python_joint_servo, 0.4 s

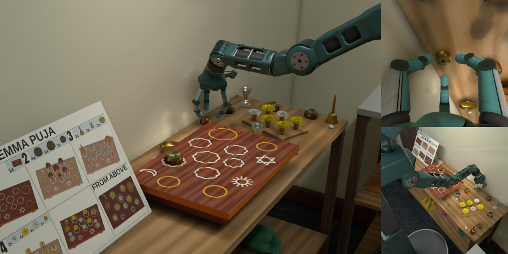R joints -1 47 44 -35 -61 -118, 687 -47 47, 12 0 -99, -63 77 -7, 51, tips 0 -34 152, 29 17 153, -29 17 153. Torso joints 637. Base. Camera -166 1531 763, 46 -79 -40, -86 -51 3
arm.servo_j([-0.013, 0.818, 0.760, -0.610, -1.065, -2.057])
arm.gripper.move(0.051)
arm.move_thumb(0.000, -0.034, 0.152)
arm.move_index(0.029, 0.017, 0.153)
arm.move_middle(-0.029, 0.017, 0.153)
torso.move(0.637)
base.move(0.000, 0.000, 0.000)

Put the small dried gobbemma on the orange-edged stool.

arm.servo_j([-0.009, 0.879, 0.537, -0.672, -0.931, -1.945])
arm.gripper.move(0.035)
arm.move_thumb(0.000, -0.026, 0.152)
arm.move_index(0.021, 0.012, 0.153)
arm.move_middle(-0.021, 0.012, 0.153)
